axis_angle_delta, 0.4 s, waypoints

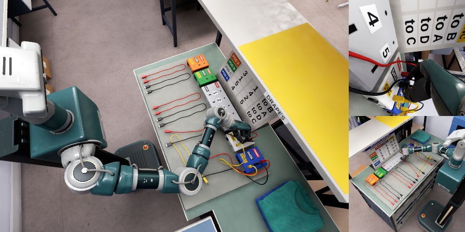R 692 -216 893, 2 -76 -65, 100 -2 6, 1, tips 11 38 123, 15 62 126, 7 45 63, -11 43 56, -22 42 51. Base. Camera 334 -294 1723, 9 37 -92, 93 -36 -5

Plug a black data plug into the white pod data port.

position: -0.4 -0.3 -1.2; rotation: 0.10 0.85 -0.51 1.0; gripper: 0.0; thumb: 0.8 3.2 -1.6; index: 0.8 -3.8 -2.0; middle: 0.0 0.0 0.0; ring: 0.1 0.0 0.1; little: 0.1 0.0 0.1
base: 0.0 0.0 -0.1
